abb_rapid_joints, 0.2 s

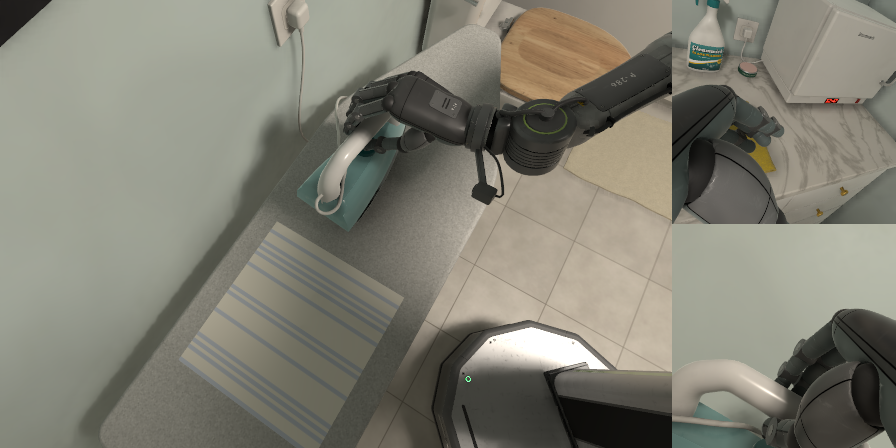R joints -30 46 124 -37 -51 97, 423 -614 1051, 61 -29 -74, 52 -55 65, 20, tips 18 37 148, 25 77 149, 5 74 149, -15 72 144, -33 74 130. L joints 11 34 110 35 -57 73, 677 346 1102, 45 -68 -58, -80 -59 7, 114, tips 18 13 147, 25 -124 148, 5 -124 149, -15 -125 145, -33 -123 122. Torso joints 925. Camera 515 -291 1577, -3 -34 -94, -97 22 -4
T_ROB_R: MoveAbsJ [-29.9,46.2,124.1,-37.2,-50.6,96.6], vmax, fine, tool0;
T_ROB_R: g_MoveTo 20.2;
T_ROB_R: Set_thumb [17.9,37.4,147.9];
T_ROB_R: Set_index [24.8,76.8,148.9];
T_ROB_R: Set_middle [4.9,74.0,148.5];
T_ROB_R: Set_ring [-14.6,72.2,144.4];
T_ROB_R: Set_little [-32.6,73.9,129.7];
T_ROB_L: MoveAbsJ [10.7,33.6,110.1,34.9,-57.1,73.4], vmax, fine, tool0;
T_ROB_L: g_MoveTo 114.2;
T_ROB_L: Set_thumb [17.9,12.6,147.0];
T_ROB_L: Set_index [25.1,-124.1,148.4];
T_ROB_L: Set_middle [4.7,-124.5,149.1];
T_ROB_L: Set_ring [-14.9,-125.3,144.6];
T_ROB_L: Set_little [-33.4,-123.0,122.4];
Set_torso [924.7];

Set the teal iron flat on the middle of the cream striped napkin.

T_ROB_R: MoveAbsJ [-23.2,37.9,127.1,-32.1,-51.7,80.8], vmax, fine, tool0;
T_ROB_R: g_MoveTo 5.1;
T_ROB_R: Set_thumb [18.8,68.6,135.8];
T_ROB_R: Set_index [24.5,63.3,144.9];
T_ROB_R: Set_middle [4.8,68.7,146.4];
T_ROB_R: Set_ring [-14.3,69.4,143.4];
T_ROB_R: Set_little [-32.0,73.9,129.3];
T_ROB_L: MoveAbsJ [10.5,33.7,110.1,35.1,-56.9,73.4], vmax, fine, tool0;
